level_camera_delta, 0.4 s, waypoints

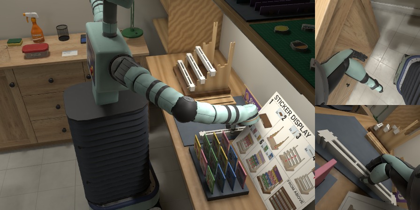R 321 954 1021, 0 100 0, -17 0 99, 18, tips 13 25 106, 17 55 106, 3 55 106. L -324 1092 1699, -6 82 -57, -9 -57 -81, 81, tips 13 10 103, 18 -89 104, 3 -90 105. Base. Camera 1844, 0 62 79, 100 1 0

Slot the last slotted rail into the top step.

R496472513500505500485t499511498i500495499m500495498 L500500500 B500500500
